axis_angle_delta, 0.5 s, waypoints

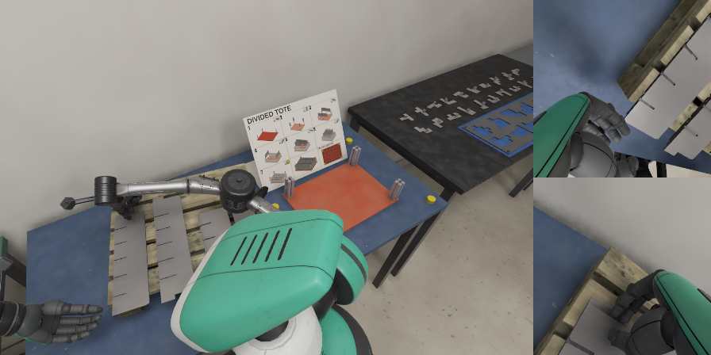R 701 -17 119, -6 3 -100, 84 -54 -7, 12, tips 15 34 124, 23 61 126, 6 61 125, -10 40 66, -21 39 60. L 469 203 169, -61 -73 -31, -34 -12 93, 27, tips 15 -26 124, 21 -68 125, 4 -68 125, -12 -68 122, -28 -71 109. Base. Camera 7 138 858, 43 -54 -72, -78 -62 -1

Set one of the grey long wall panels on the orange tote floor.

right position: -5.2 3.3 -0.3; rotation: 0.23 -0.61 0.76 0.7; gripper: 1.5; thumb: 0.0 -0.3 0.0; index: 0.0 0.0 0.0; middle: 0.0 0.0 0.0; ring: 0.0 0.0 0.0; little: 0.0 0.0 0.0
left position: -0.6 2.0 -2.1; rotation: -0.47 0.79 0.39 17.2; thumb: 0.0 0.0 0.0; index: 0.0 0.0 0.0; middle: 0.0 0.0 0.0; ring: 0.0 0.0 0.0; little: 0.0 -0.1 0.0
base: 0.0 0.0 0.0
